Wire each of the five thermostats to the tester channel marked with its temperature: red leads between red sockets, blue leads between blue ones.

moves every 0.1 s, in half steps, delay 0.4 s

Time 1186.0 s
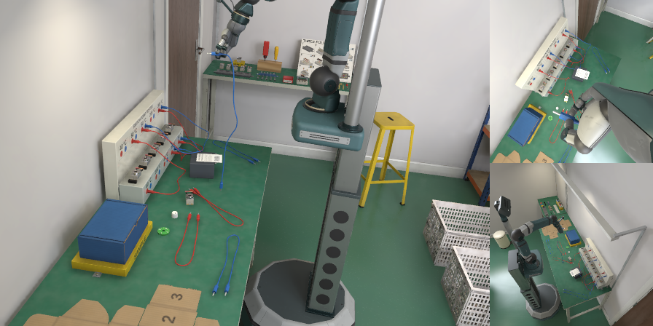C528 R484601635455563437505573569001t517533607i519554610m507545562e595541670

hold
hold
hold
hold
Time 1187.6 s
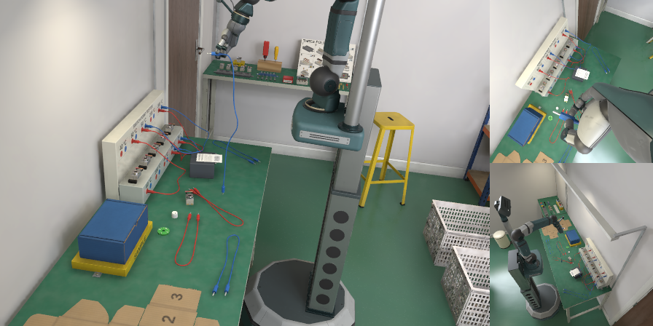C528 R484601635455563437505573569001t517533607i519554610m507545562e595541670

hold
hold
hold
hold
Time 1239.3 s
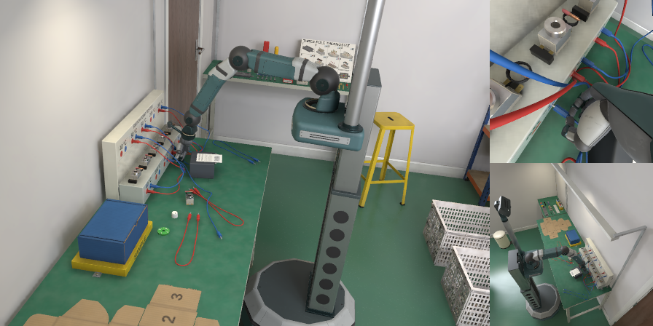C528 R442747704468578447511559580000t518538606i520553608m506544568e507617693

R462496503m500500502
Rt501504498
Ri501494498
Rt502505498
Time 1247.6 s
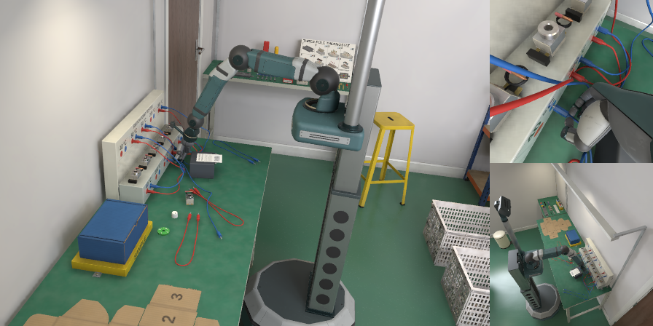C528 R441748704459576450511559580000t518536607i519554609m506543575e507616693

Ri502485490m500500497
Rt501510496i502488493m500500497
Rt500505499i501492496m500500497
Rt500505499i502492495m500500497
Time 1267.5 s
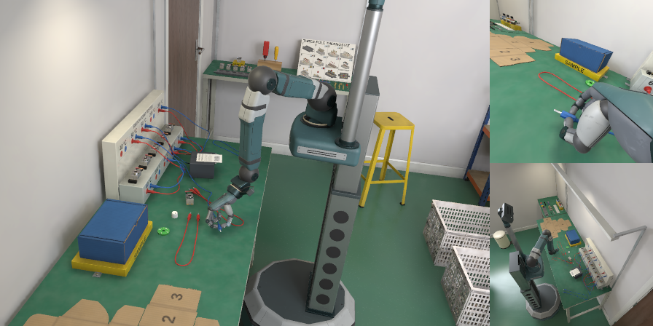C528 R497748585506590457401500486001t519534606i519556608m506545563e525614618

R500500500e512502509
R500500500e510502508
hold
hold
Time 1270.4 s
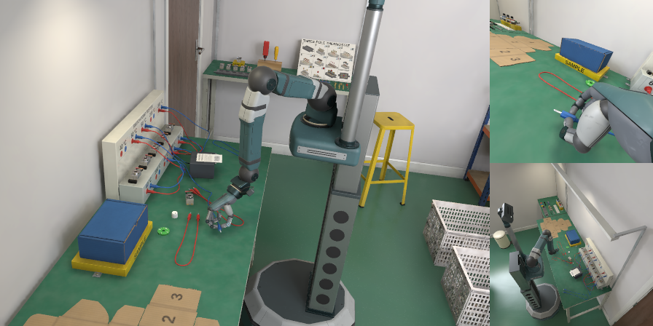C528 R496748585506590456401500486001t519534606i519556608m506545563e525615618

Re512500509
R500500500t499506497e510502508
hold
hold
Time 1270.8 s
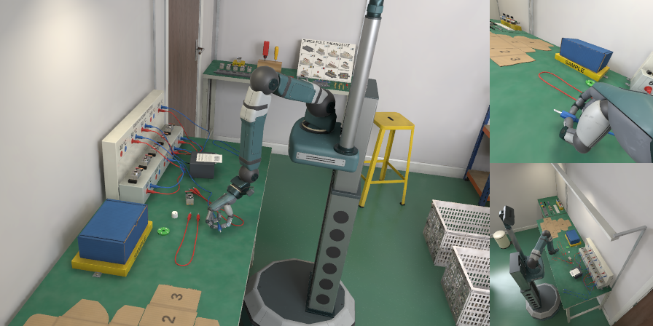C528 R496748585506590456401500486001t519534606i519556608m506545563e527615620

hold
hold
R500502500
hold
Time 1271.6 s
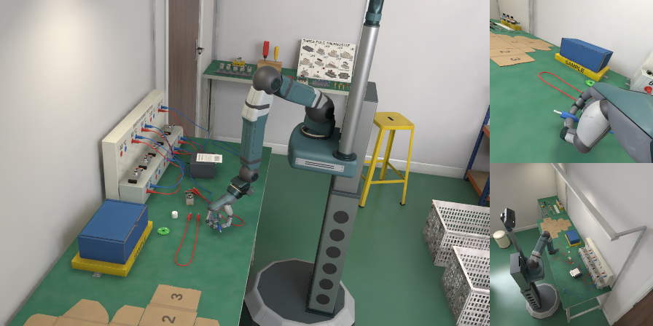C528 R496748585506590456401500486001t518534606i519556608m506545563e529615621

Re488500489
R501500502e488498491
Re491498494
R499498503e493498497
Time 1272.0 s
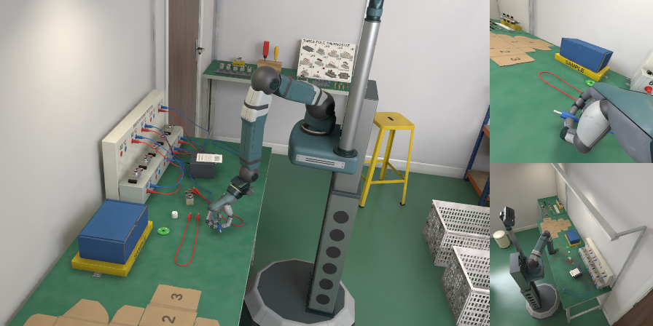C528 R496748585506590457401500486001t518534606i519556608m506545563e527615620

Re496498498
hold
R500500500
hold
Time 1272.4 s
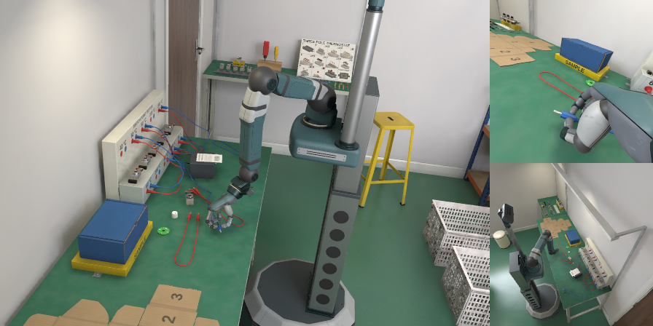C528 R496748585506590456401500486001t518534606i519556608m506545563e525615618

hold
R499482510500502500500
R498462520499506498500t501510495i501491495
R495444529496514493500t502512494i502489494
R494434536494520487500t501514493i502488493
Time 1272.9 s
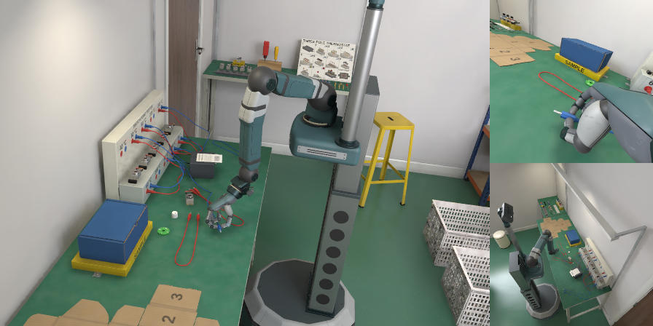C528 R496748585506590456401500486001t518534606i519556608m506545563e525615618

R491418546491530482500
R492404555486540478500t501514493i499488493
R492396566483548473500t503516491i498486491
R494392574482554471500t504519489i499484489
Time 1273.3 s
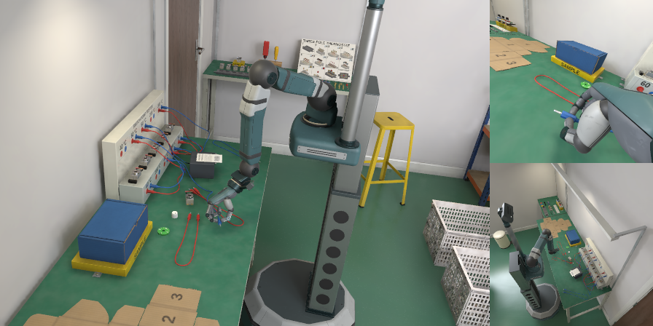C528 R496742588506589455400502490001t519535606i519556607m506545563e525608621

R496394580481558469500t505521486i501481487
R496396585482560471500t505523484i503479485
R497396586483560473500t505525482i505478484
R497398586484556477500t504526481i505477483
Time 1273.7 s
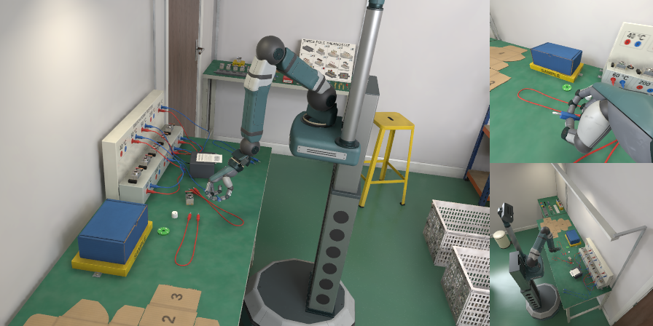C528 R494723599506584446403517516000t517535606i522556607m506545563e531589633

R498402581488548484500i506477483
R497410575493536488500
R497426560497524495500
R497442549499516498500
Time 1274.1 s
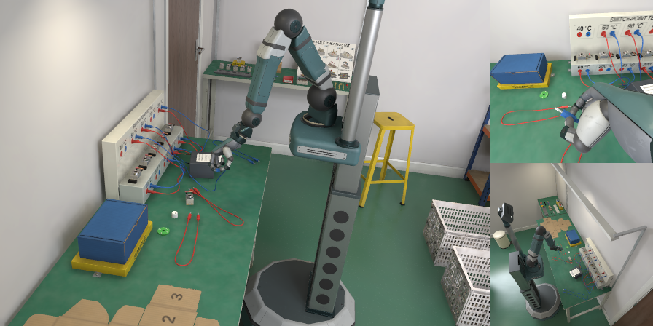C528 R493701615496575434422539549000t519536606i519556607m506545563e547569649

R497468530
Rt503524483i505478484m500500499
Rt503521486i505481487m500501498
Rt502517489i503484490
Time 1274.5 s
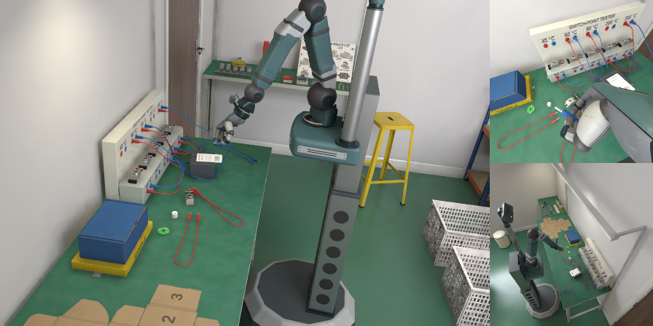C528 R493683629484572432441549565000t519536605i519556607m506545563e567559662

Rt502513493i503487493m500501498
Rt501512494i502488494 B501500500
Rt502512493m500500501 B510500500
B525500500
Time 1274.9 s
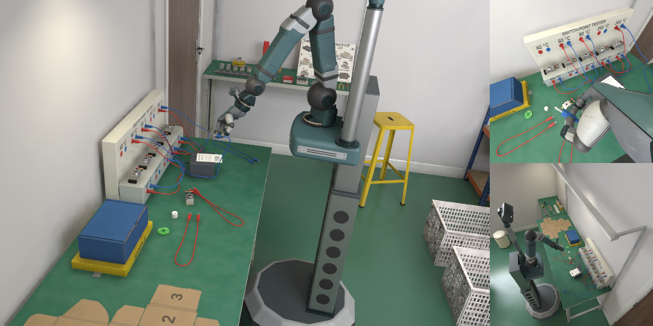C528 R493679633482572433444549567000t519536606i519556607m507545562e572558664

Rt502513493i499487492 B540500500
B548500500
B546500500
B534500500
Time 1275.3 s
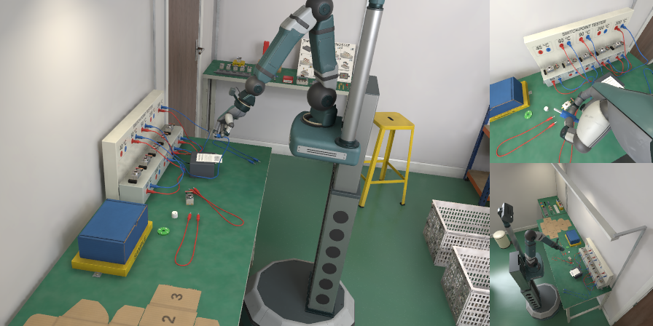C528 R492679633482572433444548567001t519535606i520556608m507546561e570558664

B517500500
R506496499500500500500
hold
hold
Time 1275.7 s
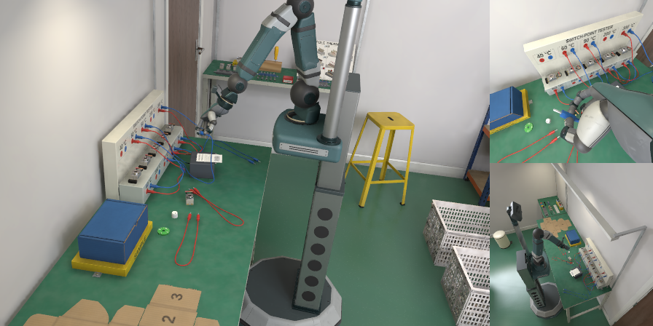C528 R474679637482572433444549567000t518535606i522556608m506546562e553558668

hold
hold
hold
Rt504513493i500487492m500499501
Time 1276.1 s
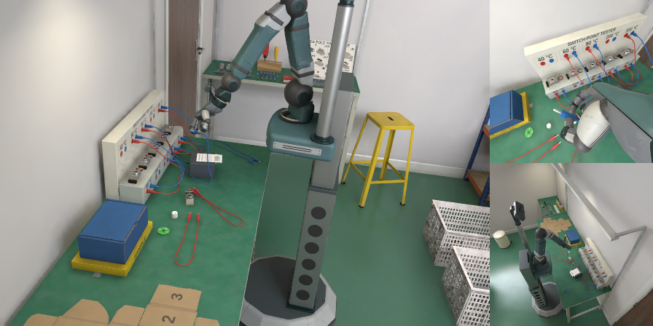C528 R470679638482572433444549567000t518535606i522556608m506546562e549558669

hold
hold
Ri503489493
hold
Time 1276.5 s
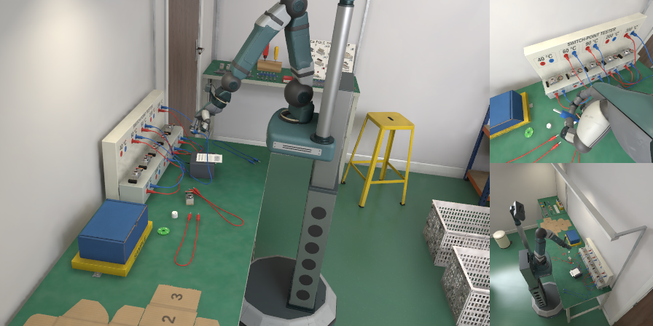C528 R470679638482572433444549567000t518535606i522556608m506546562e549558669

hold
hold
R486490504500502500500
R470480509500506500500
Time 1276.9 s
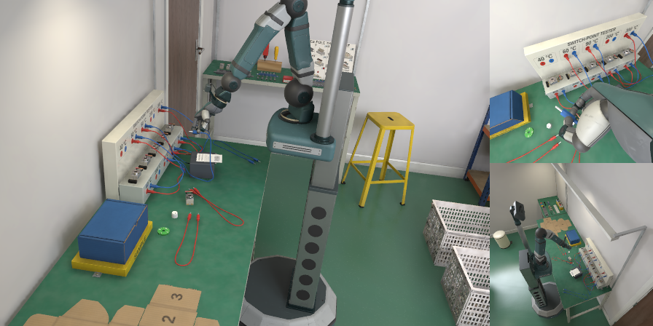C528 R470679638482572433444549567000t521535606i519556608m507545563e549558669

R455472514498510497500
R445468518497514495500
R431462522496520493500t500513494
R417464526494524490500
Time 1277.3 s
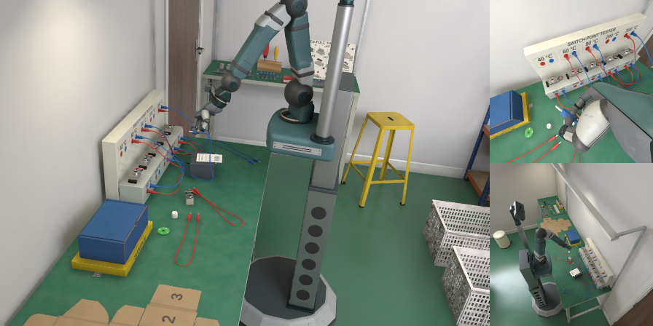C528 R469678638482572433444549567000t521535606i519556608m507545563e549558669

R403494525493530488500t500515492i503486491
R394534523492532486500t501518490i504483489
R402574516491532485500t501521487i504481486
R417598511491530485500t502523485i505479484
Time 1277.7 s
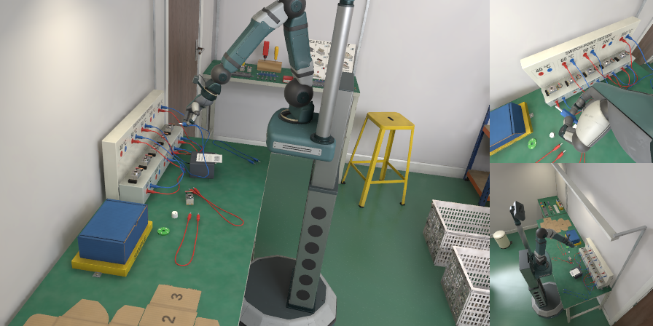C528 R458672641477571434452552571000t521535606i519556608m506545563e547558669

R430608508492528486500t502525483i506477482
R433606509493524488500t502525482i506476480
R434592508495520491500
R440574509496516493500
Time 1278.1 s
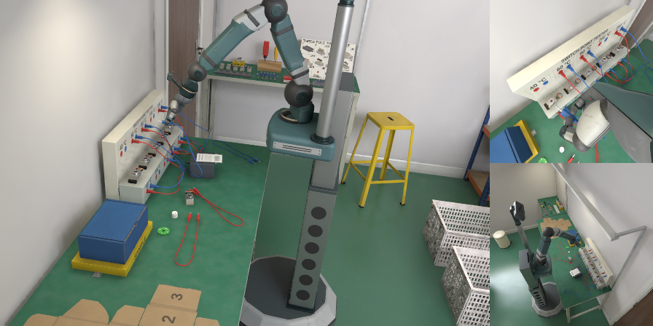C528 R438677645471570435474560576000t520536606i519556608m507545563e529565667

R447554509498512497500
R451538509
R456528509500504500500
R464520506t502523484i506477482
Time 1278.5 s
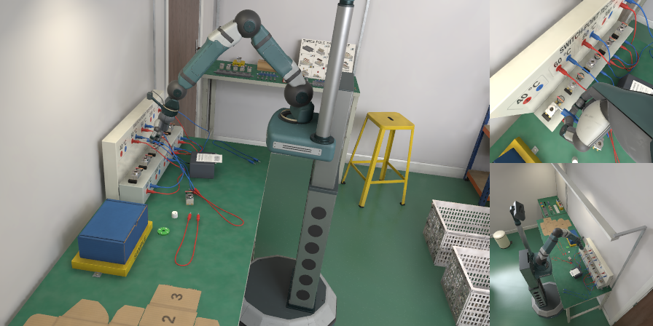C528 R423698646466570437493565576000t520537605i519556608m506545563e508580665

R479512504t501520487i505480485m500501498
Rt500516490i504483488
Rt500512493i503486491m500501498
Rt500511494i503487492
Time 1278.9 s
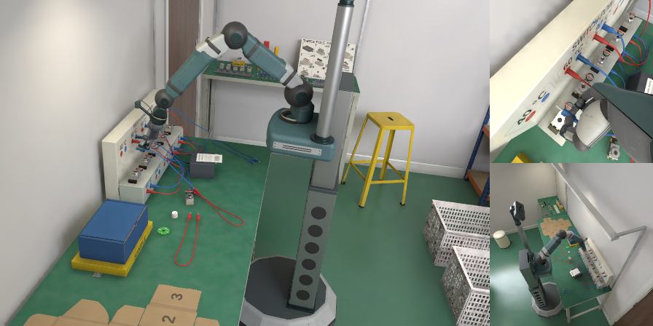C528 R413707648464570439499566576000t520537606i519556608m506545563e498590665

Rm500500501
R498498501500502500500
R491498501498504497500
R482498502499506494500
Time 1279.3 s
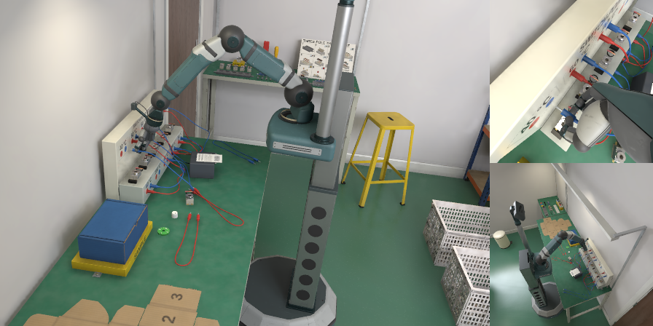C528 R410708648464570439499566576000t520536606i519556608m506546561e497593665

R479500501499506494500
R480500503
R483500503
R483500503
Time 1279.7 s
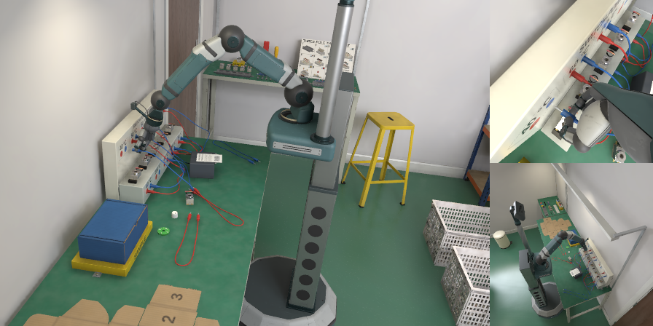C528 R410708648463570439501566575000t520535606i519556608m506546562e496593665

Rt500514493i503486491m500499501
Rt501516491i504484489
R497498499t501519489i504482487
Rt502521487i505479484
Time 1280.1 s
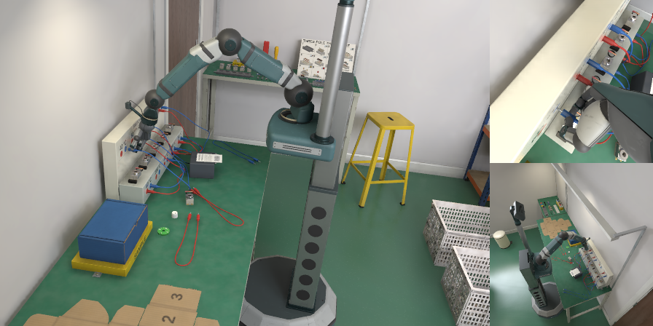C528 R406708649464571440504566575000t520535606i519556608m506546562e494596665

Rt502523485i505478482
Rt502519489i505481487
Rt500507497i501493497
Rt500499500i500501500
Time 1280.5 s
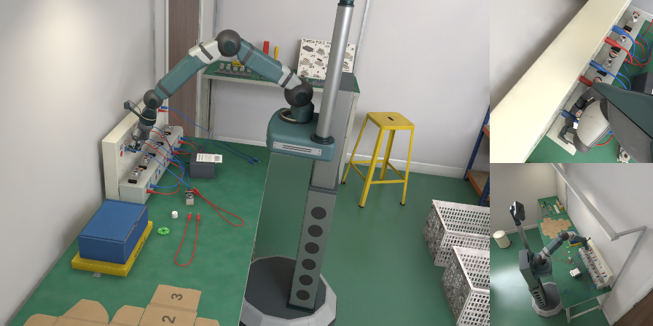C528 R405708649464571440505566575000t519536606i519556608m507545563e494597665

Rt500496501i500503500
Rt500495501i499504499
R498500501500500500500t499494501i499506499m500499505
Rt499497500i499506499m500498507
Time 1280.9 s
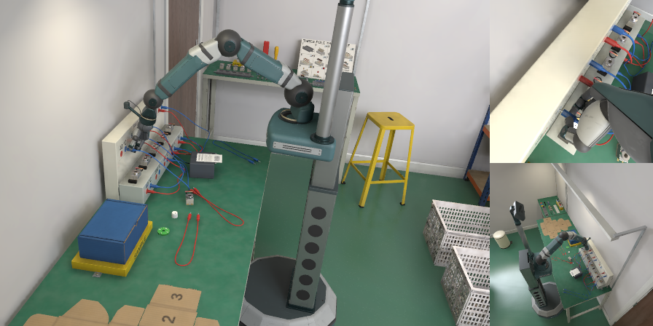C528 R405708649464571440505566575000t519536606i518556608m507545563e494597665

Rt499500500i500503500m500499509
R504500500500502500500
R518502496497510499500i500499500m500501504
R532502492496516500500i500499500m500500502
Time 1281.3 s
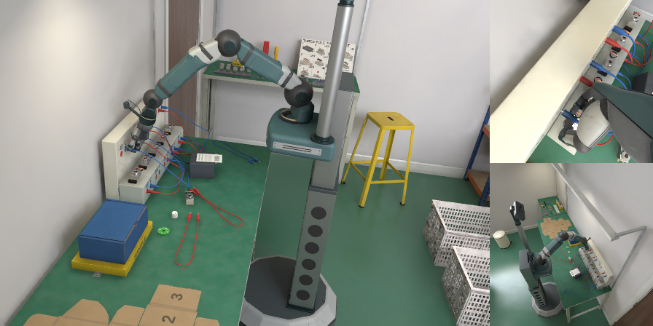C528 R404708649464571440504566575007t519531607i518561608m507545564e494597665

R528502492496514500500m500500502
hold
hold
hold
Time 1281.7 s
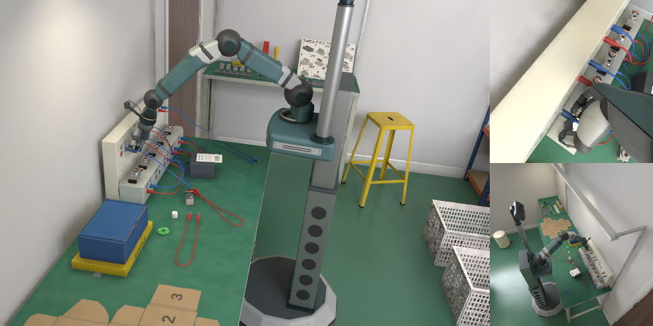C528 R405708648462571440506567574008t518531607i518564608m507543572e494596665

Rt500505499i501495500
hold
R500502500
Rt500502500i500495500
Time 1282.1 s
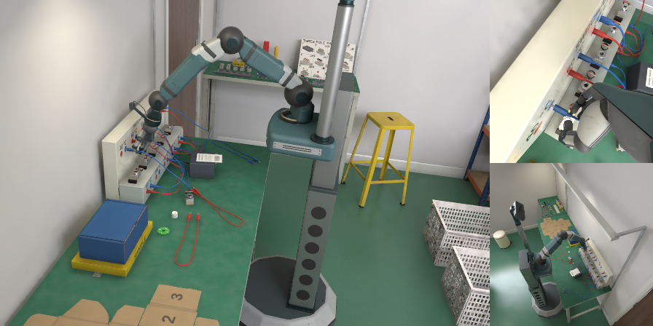C528 R409708647458569441511568572008t518531607i518564608m507543574e496594664

Ri500495500
Rt500501500i500495500
Rt500502500i501495500
Rt500503500i500500499
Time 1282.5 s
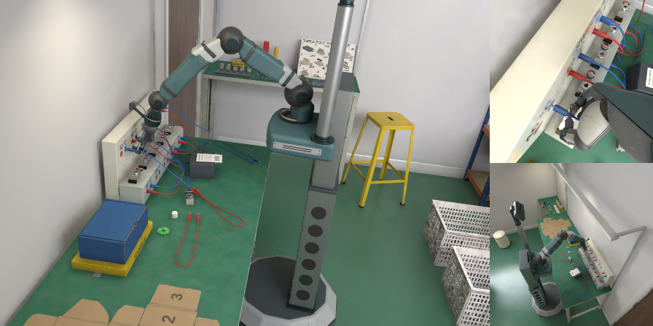C528 R409708647458569441511568572001t518535606i519559608m507543574e496594664

Rt500502499i501496498m500500499
Rt501510494i502489493m500500497
Rt502515490i504484489
Rt502516490i503483489m500500497
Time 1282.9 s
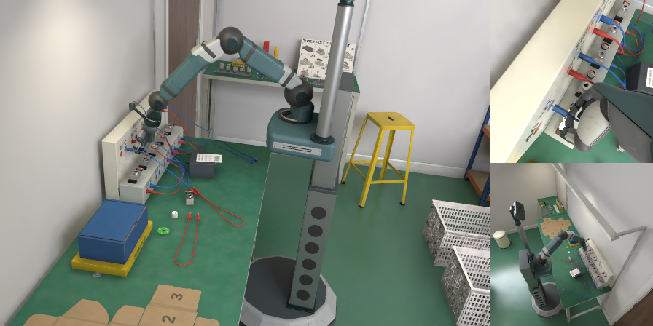C528 R409709647458569441511568572000t518536606i519555608m507543574e496594664

Rm500500497
Rm500500497
Rt502514492i503486491m500500497
Rt501510495i502490494m500500497
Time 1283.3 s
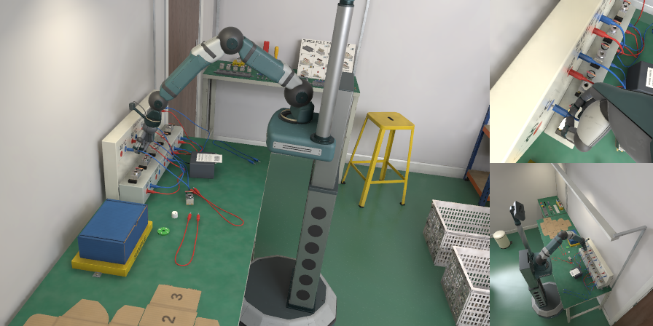C528 R409709647458569441511568572000t518538605i519553607m507544572e496594664

Rt500506498i501493497m500500497
R498500501m500500497
R489500502i502492496m500500497
R480500503t501507497
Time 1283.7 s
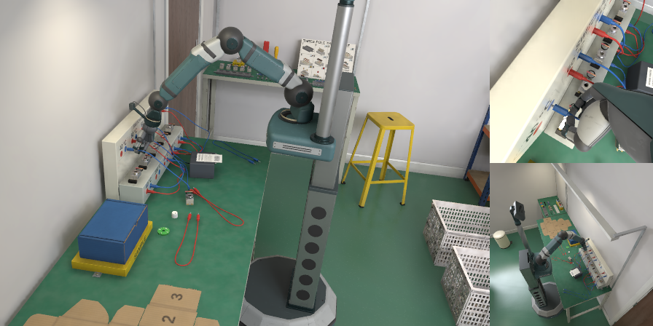C528 R409709647458569441511568572000t518539604i519552607m507544569e496594664

R471498502t501509496i501490493m500501498
R463494502t501511495i498489493
Rt501513494i498489493
R472496501499500503500t502514493i501487491
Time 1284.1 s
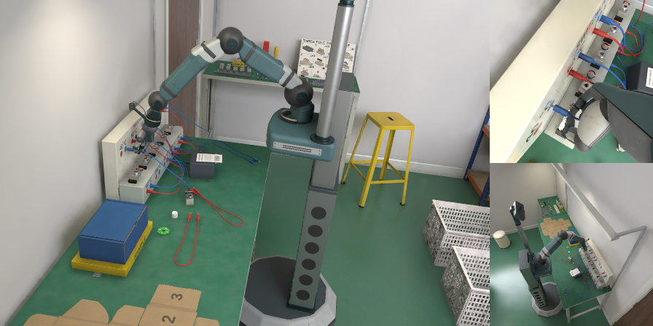C528 R408709648458569441511568572000t518538605i520553609m507544565e495594664

Rt504515492i503484489
R479496501t504516491i503484488
R484498501
R489498502
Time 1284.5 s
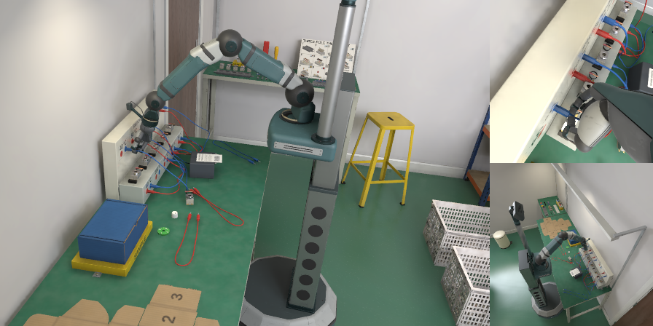C528 R406709648458570441512568573000t516539605i520552608m507545563e494597664

R494498501
R499498498
R500498500
hold
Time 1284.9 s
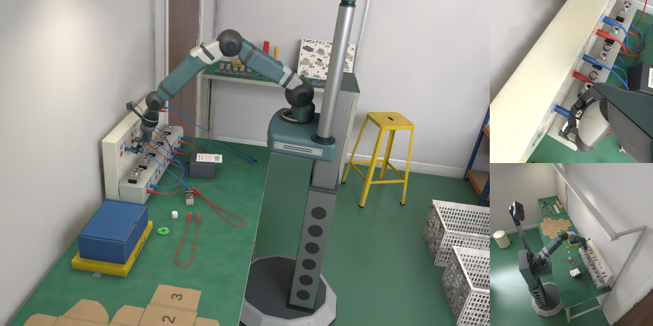C528 R406709648458569442512568572000t515539604i519552608m507545563e494596665

hold
Rt504515492
Rt503509496i502491493m500500502
Rt502498500i499504498m500499507
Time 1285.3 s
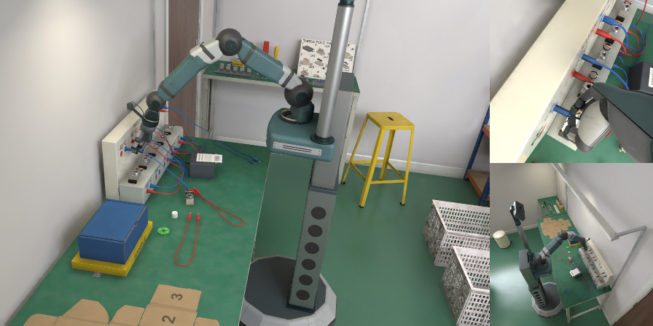C528 R406709648458569441511568572000t516539604i519552608m507545563e495595665

Rt501489503i498513500
R498500501t501487504i498514500
Rt501487503i498512500
Rt500495500i499505500m499500505
Rt500500499i500501500
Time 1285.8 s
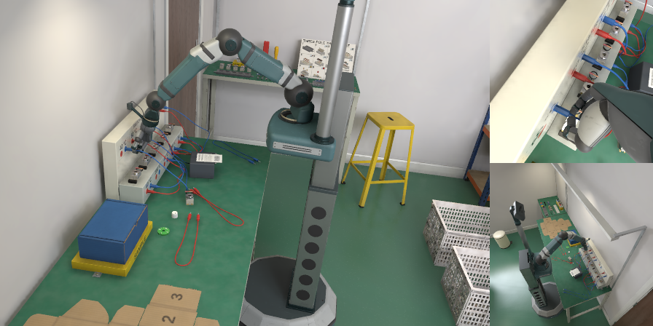C528 R406709648458569441511568572000t516538604i519555607m507544567e495595665

hold
R504500500i500499500m500500501
R507500500
hold
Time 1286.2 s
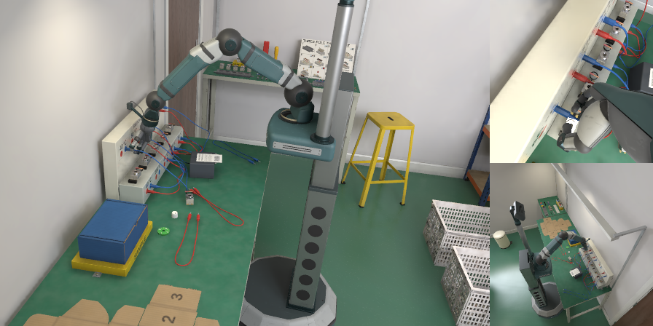C528 R406709648458569441511568572015t517525607i517568607m506543572e495595665

hold
hold
R513490506t500501499i500498499
R528478511t501504498i501495498m500500498
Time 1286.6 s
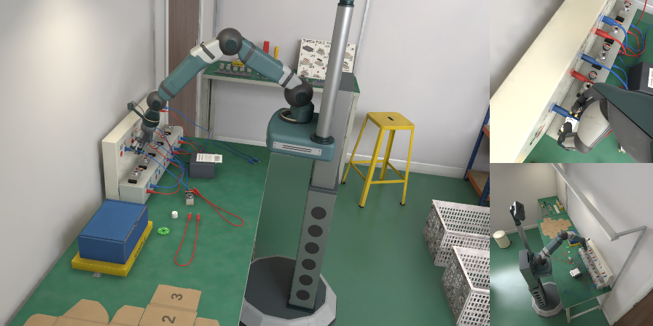C528 R407709648458569441511568572013t517527607i517567608m506543574e495595664

R535464511t500501499i500498499m500501500
R538454505500498500500t500500501i500501501m500500501
R548446494504488502500t500498501
R559448482506474506500m500500501
